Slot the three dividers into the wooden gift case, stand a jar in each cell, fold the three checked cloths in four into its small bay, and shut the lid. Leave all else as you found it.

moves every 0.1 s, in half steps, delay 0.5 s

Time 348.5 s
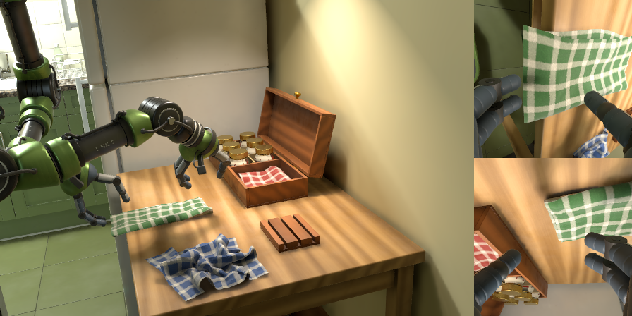C519 R472600518499587550401507485064t500459645i512539646m488540647e386559437 L414617517556581516578442523064t500541646i512460647m488460647e355552584

R508464443496534504500 L520536505i500499500m500499500
R506464445496534504500 L528526508
R505468449494532506500 L534514511i500501500m500501500
R504476459496526504500 L538504512i500501500m500501500
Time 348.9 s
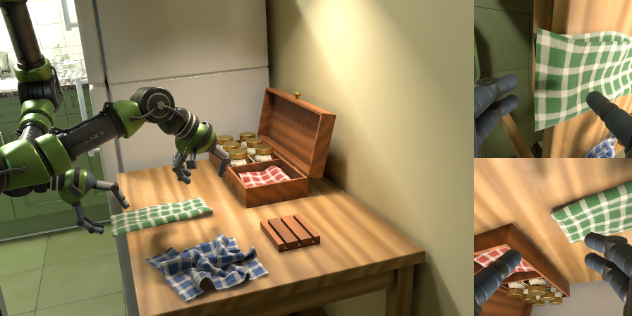C519 R474594509506588547400504505064t500459645i512539646m488540647e383559435 L413622517556581517578441522069t500544646i512458647m488458647e357553582

R502484472497518503500 L534498511t500498500
R501490484 L521494507t500489499i500508500m500508500
L507494501t500495500i500505500m500505500
L494492497i500502500m500502500
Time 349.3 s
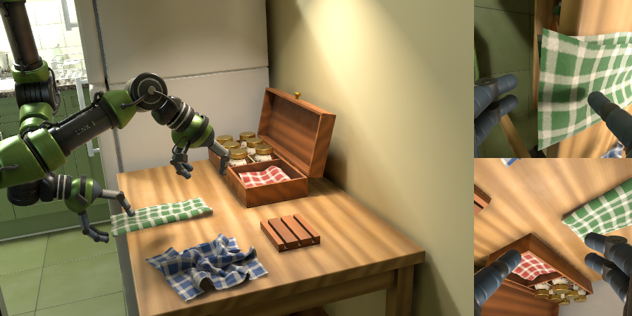C519 R475588499512589543403501525064t500459645i512539646m488540647e381559434 L416628517556581517578441522070t500544646i512457647m488457647e355554579

L489490497t500490499i500509499m500509499
L487488496t500498500i500502500m500502500
L489488497t500489498i500508499m500508499
L490490496t500499500i500501500m500501500
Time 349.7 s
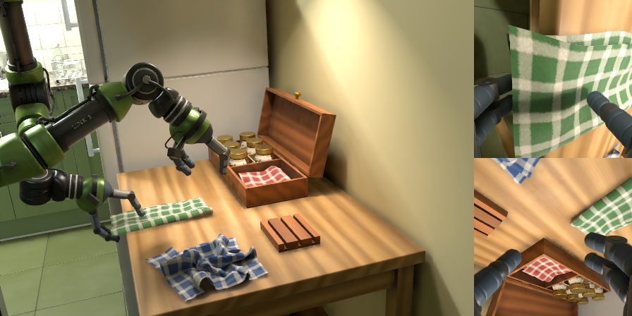C519 R476585494516590540407500537064t500459645i512539646m488540647e380559434 L421628519556581517578442523066t500541646i512459647m488459647e351554578

L491492497t500490498i500508499m500508499
Lt500503501i500500501m500500501
L496496499
hold
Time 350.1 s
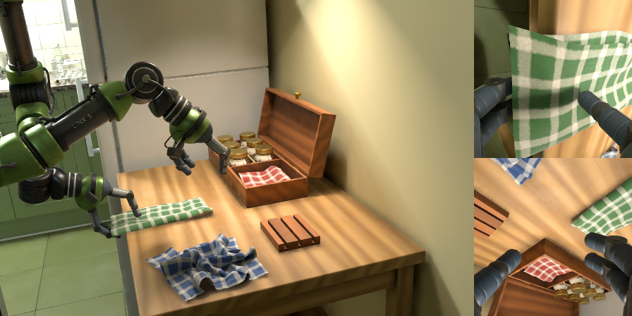C519 R476585493516590540407500537064t500459645i512539646m488540647e381559434 L420627519556581516578441522050t500533645i512466646m488466646e351554579

Li500499500m500499500
hold
Lt500498500i500502500m500502500
L497496500t500496499i500504499m500504499
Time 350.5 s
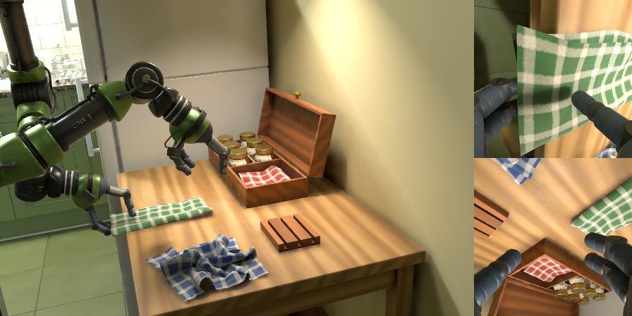C519 R476585494516590540407500537064t500459645i512539646m488540647e381559434 L419625518556581516578441522039t500527644i512471646m488471646e352554580

L496494499t500499500i500502500m500502500
L496490499t500496499i500503499m500503499
L496490499t500488497i500510498m500510498
L497490500t500496500i500505500m500505500
L499490499t500498501i500503501m500503501
L501488499t500499502i500502501m500502501
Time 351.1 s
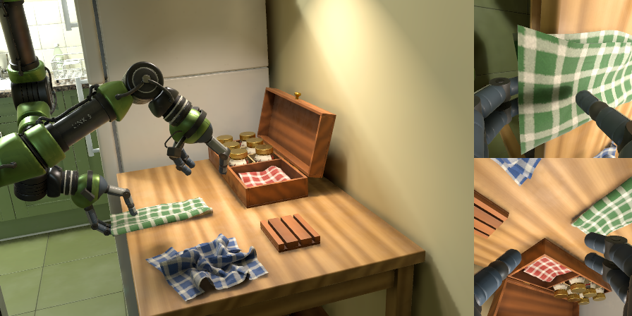C519 R476585494516590540407500537064t500459645i512539646m488540647e381559434 L419625518556581516578441522044t500531645i512470647m488470647e352554580

L503488500t500499500i500501500m500501500
L504490501t500489497i500509498m500509498
L504492501t500496500i500504500m500505500
L504492501i500504500
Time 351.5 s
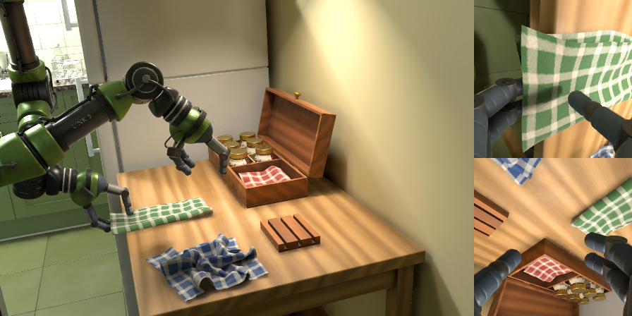C519 R476585494516590540407500537064t500459645i512539646m488540647e381559434 L418624518556581517578441523029t500523643i512477645m488477645e352553581

L504494501t500499502i500503501m500503501
L503494500t500497501m500504501
L503496500t500496500i500504500m500504500
Lt500495498i500504499m500504499
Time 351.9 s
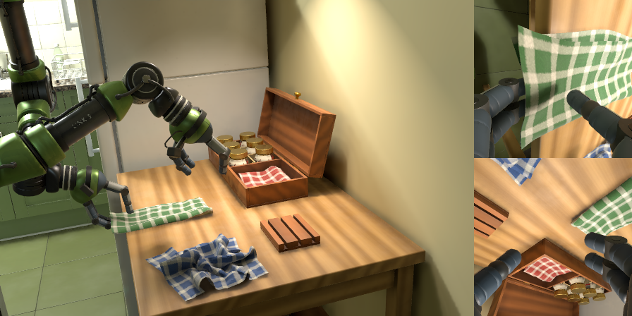C519 R476585494516590540407500537064t500459645i512539646m488540647e381559434 L419622518556581516578442522025t500521644i512479646m488479646e352553581

Lt500487495i500510497m500510496
Lt500499500i500501500m500502500
Lt500495498i500504498m500505498
Lt500504503i500497502m500497502
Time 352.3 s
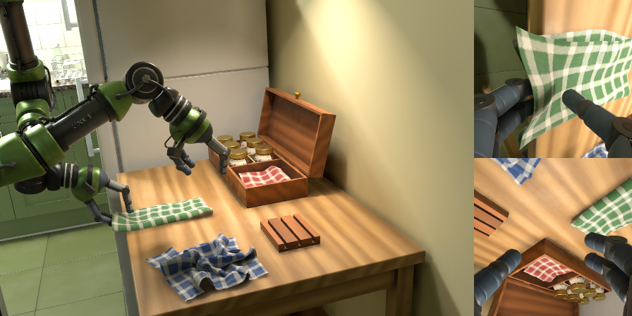C519 R476585494516590540407500537064t500459645i512539646m488540647e381559434 L420621519556581517578442522016t500517645i512484646m488484647e351553581

Lt500493497i500506498m500506498
Lt500483491i500514494m500513494
Lt500476485i500521490m500520490
hold
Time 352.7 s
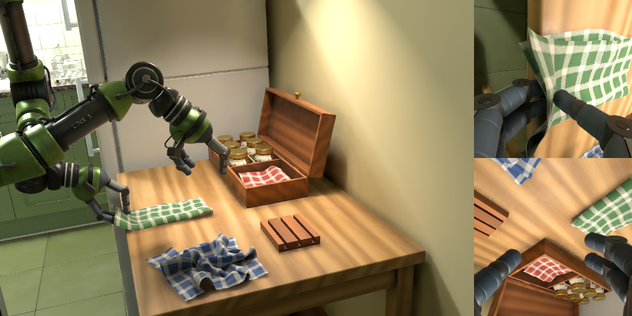C519 R476585494516590540407500537064t500459645i512539646m488540647e381559434 L420621519556581517578441522000t500508643i512490645m488491645e351553581

Lt500481489
hold
hold
hold
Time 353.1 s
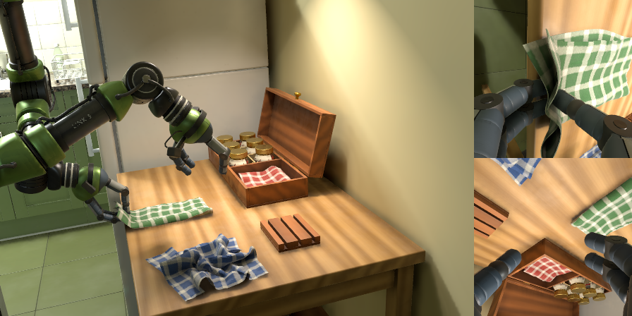C519 R476585494516590540407500537064t500459645i512539646m488540647e381559434 L420621519556581517578441522000t500506642i512493644m488494644e351553581

hold
L499498499
L500494500
L503488500499500501500
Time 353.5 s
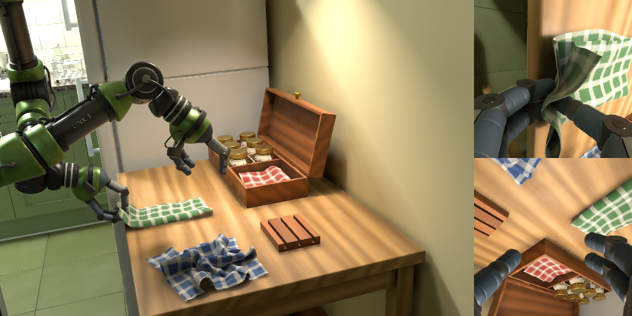C519 R476585494516590540407500537064t500459645i512539646m488540647e381559434 L420621519556581517578441522000t500505641i512494644m488494644e351553581

L506480503499500504500
L509472503497500509500
L513462504496500510500
L517454505497500511500
L521448507497500511500
L524444507496500513500
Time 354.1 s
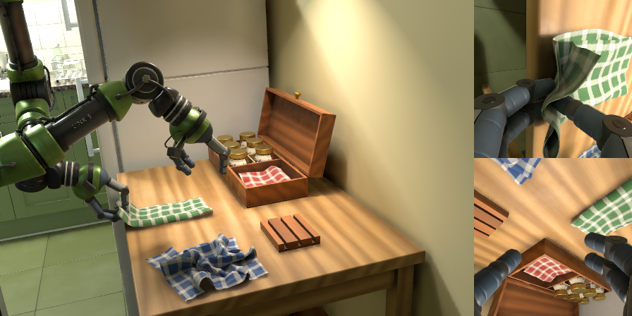C519 R476585494516590540407500537064t500459645i512539646m488540647e381559434 L420620519556581516578442523000t500505641i512494644m488494644e351553581

L528440508496500513500
L533438512495500514500
L536436515495500514500
L538434515496500516500
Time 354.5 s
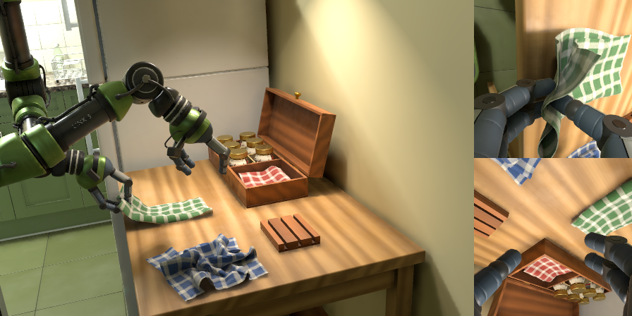C519 R476585494516590540407500537064t500459645i512539646m488540647e381559434 L423614519551585515581447524000t500505641i512494644m488494644e347552582

L538432515496500516500
L540432514497500514500
L540432517496500513500
L540434517496500513500
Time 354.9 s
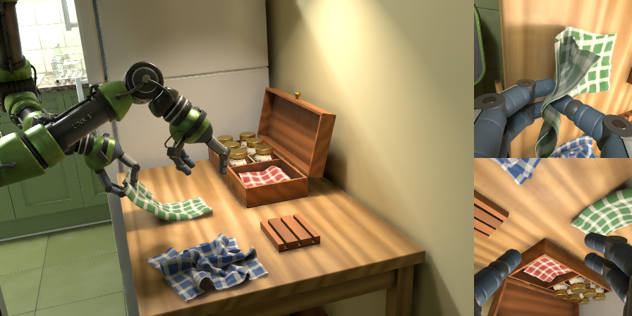C519 R476585494516590540407500537064t500459645i512539646m488540647e381559434 L427604521544589513586455525000t500505641i512494644m488494644e340551580

L541436518495500514500
L543438516496500516500
L545442519497500514500
L550444521497500511500
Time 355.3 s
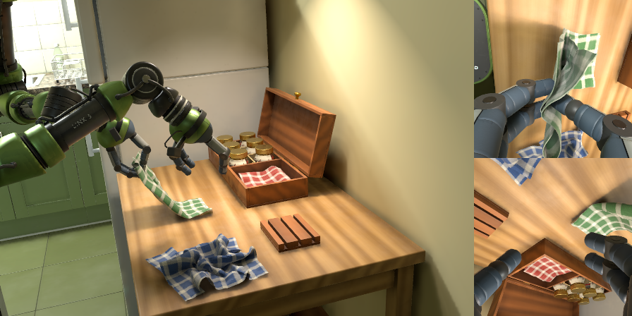C519 R476585494516590540407500537064t500459645i512539646m488540647e381559434 L434594524535593510589463526000t500505641i512494644m488494644e336553573

L553448523497500511500
L554448525497500511500
L554450525497500511500
L554450528497500509500
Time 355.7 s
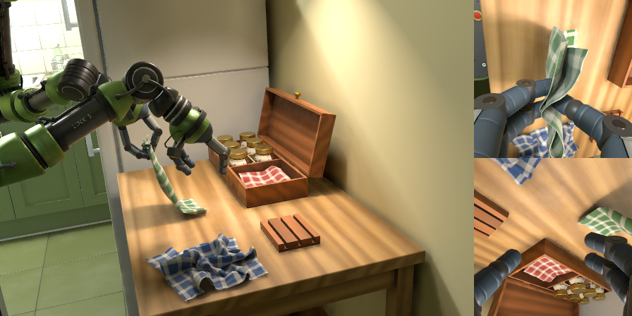C519 R476585494516590540407500537064t500459645i512539646m488540647e381559434 L440583526527596508592471527000t500505641i512494644m488494644e338555564

L554450528497500509500
L553450526497500509500
L554452525497500509500
L553456523497500509500
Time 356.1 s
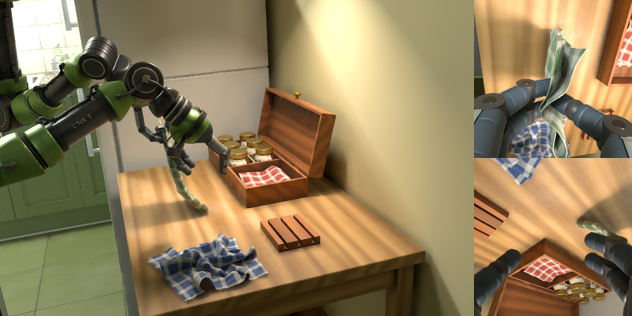C519 R476585493516590540407500537064t500459645i512539646m488540647e381559434 L449575530521598506594478527000t500505641i512494644m488494644e347558554

L551460525499500507500
L548464525500500506500
L547466523499500504500
L546470522
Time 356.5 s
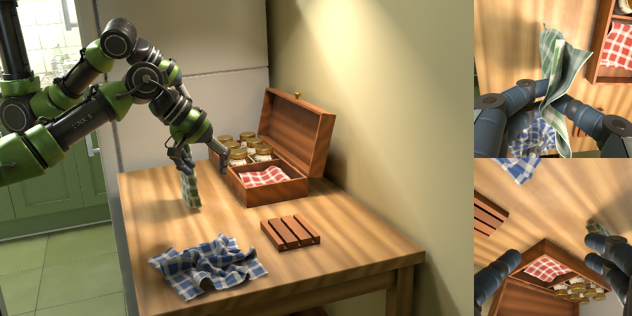C519 R476585493516590540407500537064t500459645i512539646m488540647e381559434 L458567534515599504595484528000t500505641i512494644m488494644e360560548

L546470522500500503500
L546472522500500503500
L543474519
L538478518
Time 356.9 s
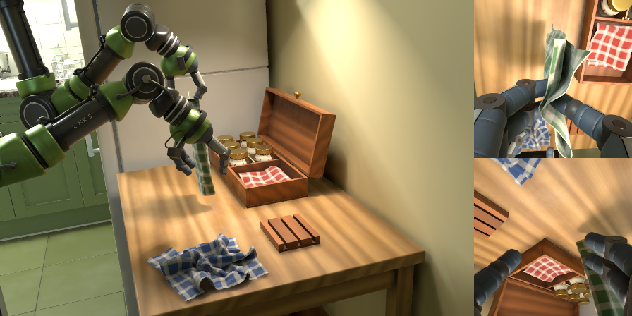C519 R476585493516590540407500537064t500459645i512539646m488540647e380559434 L467561538511599503595488528000t500505641i512494644m488494644e374559545

L528484514
L519488510499500501500
hold
hold
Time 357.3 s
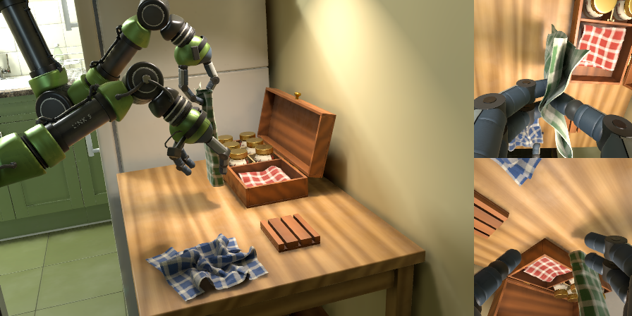C519 R476585493516590540407500537064t500459645i512539646m488540647e380559434 L475556542509600503596490528000t500505641i512494644m488494644e385557544

hold
hold
hold
hold
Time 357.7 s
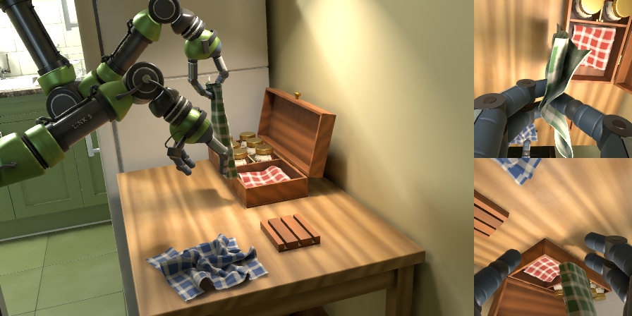C519 R476585493516590540407500537064t500459645i512539646m488540647e380559434 L480554544508600502596491528000t500505641i512494644m488494644e391555545

hold
L497498500
hold
hold
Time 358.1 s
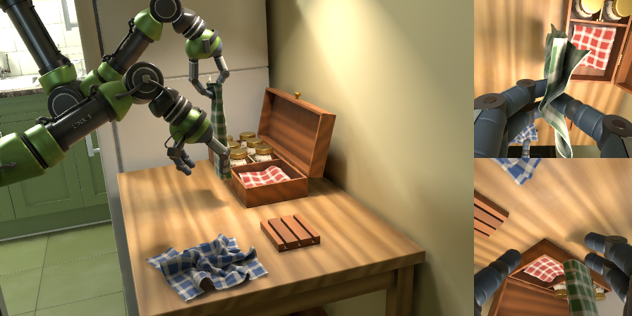C519 R476585493516590540407500537064t500459645i512539646m488540647e380559434 L480554544508600502596492528000t500505641i512494644m488494644e392554545

hold
hold
hold
hold
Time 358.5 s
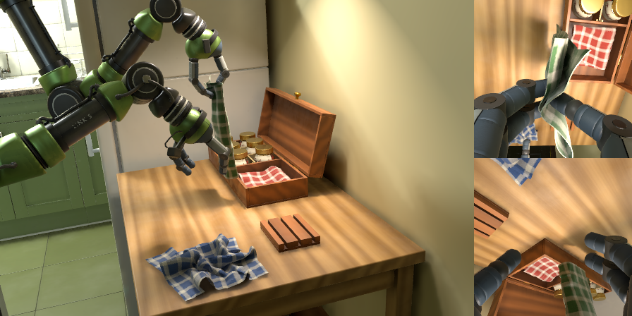C519 R476585493516590540407500537064t500459645i512539646m488540647e380559434 L480554544508600502596492528000t500505641i512494644m488494644e392554545

hold
hold
hold
L506496500
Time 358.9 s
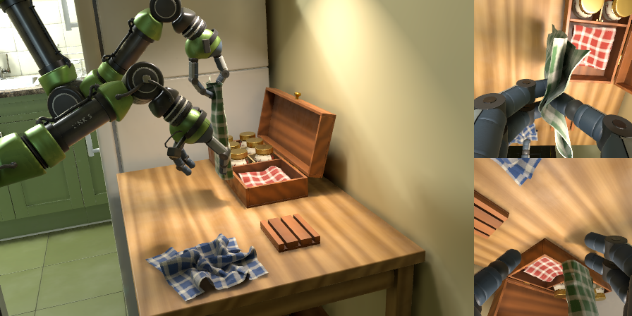C519 R476585493516590540407500537064t500459645i512539646m488540647e380559434 L480554544508600502596492528000t500505641i512494644m488494644e392554545

L513494501
L527492501
L535492501
L541492504
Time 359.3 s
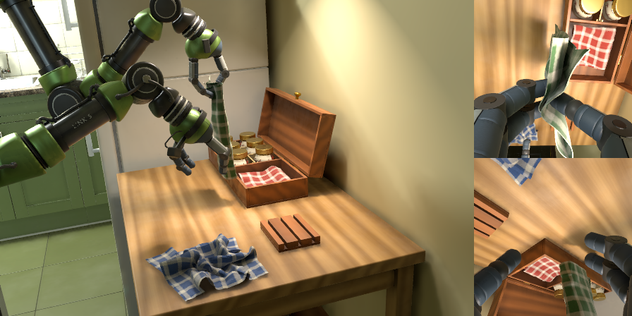C519 R476585493516590540407500537064t500459645i512539646m488540647e380559434 L480554544508600502596492528000t500505641i512494644m488494644e392554545

L542492505
L540496508
L538500509
L534506511
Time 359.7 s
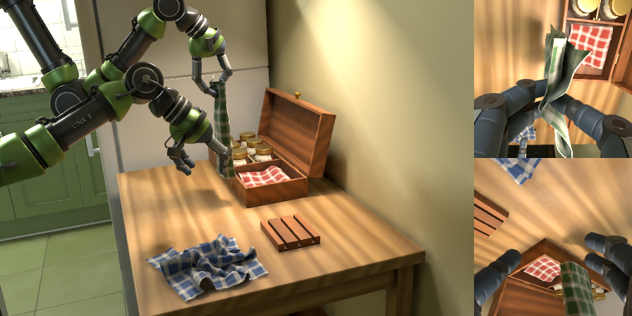C519 R476585493516590540407500537064t500459645i512539646m488540647e380559434 L483553544508600502596492528000t500505641i512494644m488494644e394554545

L530508510
L521516507
L513524504
L504530501
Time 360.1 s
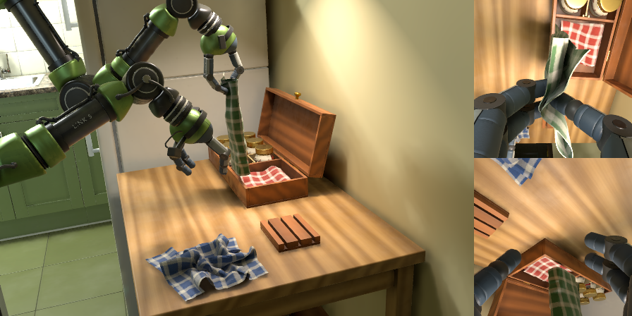C519 R476585493516590540407500537064t500459645i512539646m488540647e380559434 L490552545508600502596492528000t500505641i512494644m488494644e400551544

L499534501
L499532501
L501532501
L506528503
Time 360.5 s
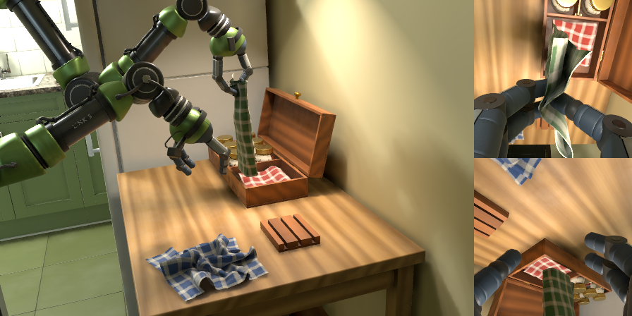C519 R476585493516590540407500537064t500459645i512539646m488540647e380559434 L495554547508600502596492528000t500505641i512494644m488494644e403550545

L509528503
L510524504
L513524504501500499500
L517522505
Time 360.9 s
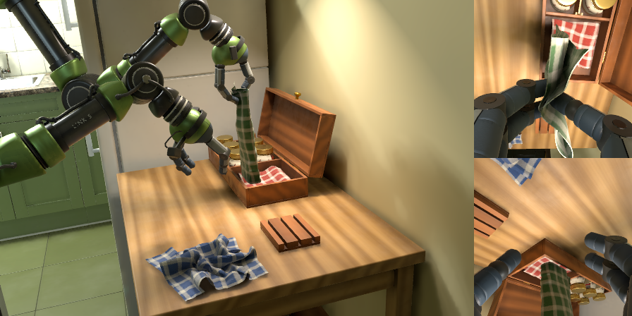C519 R476585493516590540407500537064t500459645i512539646m488540647e380559434 L495559547508600502596492528000t500505641i512494644m488494644e401551545

L518520507501500496500
L521518507500500494500
L521518507501500493500
L523518508
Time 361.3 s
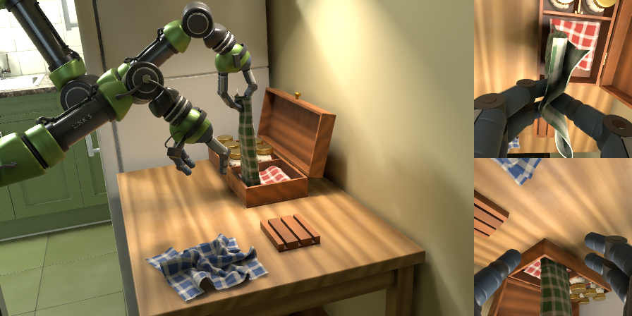C519 R476585493516590540407500537064t500459645i512539646m488540647e380559434 L497564547508600502596492528000t500505641i512494644m488494644e400551545

L521516507503500494500
L518514507
L516510504501500496500
L509506503
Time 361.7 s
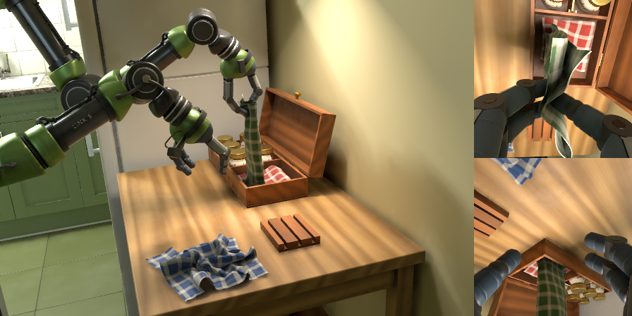C519 R476585493516590540407500537064t500459645i512539646m488540647e380559434 L501568548510599503596490528000t500505641i512494644m488494644e400551546

hold
hold
hold
hold
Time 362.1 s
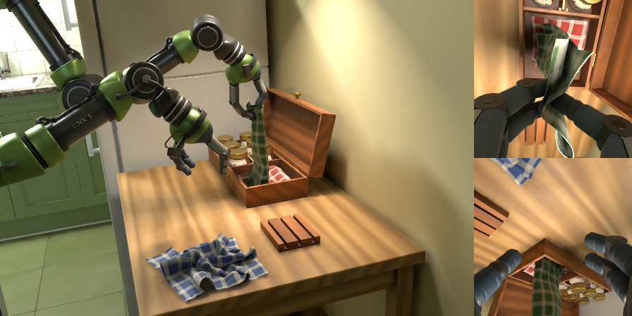C519 R476585493516590540407500537064t500459645i512539646m488540647e380559434 L504571549512599504595487528000t500505641i512494644m488494644e401551546

hold
L501502501
L506508503
L510514504500500497500
L516520504501500496500
L518524507501500493500
L521524507501500493500
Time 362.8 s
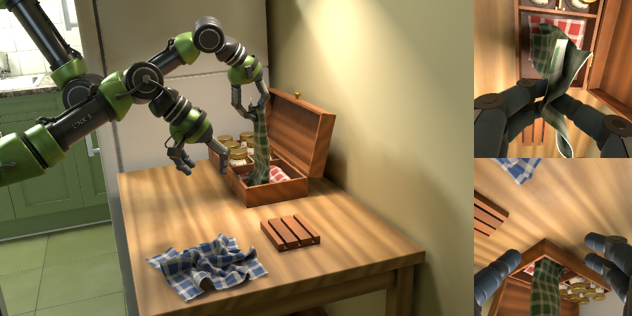C519 R476585493516590540407500537064t500459645i512539646m488540647e380559434 L506571550513599504595486528000t500505641i512494644m488494644e401551546

L520526508501500493500
L521524507
L521526507503500494500
L521524507503500494500
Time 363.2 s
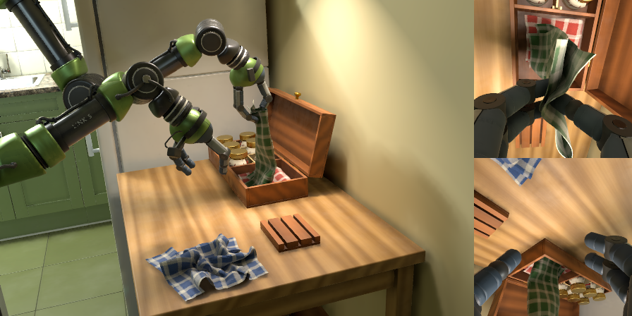C519 R476585493516590540407500537064t500459645i512539646m488540647e380559434 L507573550514599504595485528000t500505641i512494644m488494644e401551546

L518526507503500494500
L518526507501500493500
L518526507
L518526507501500493500
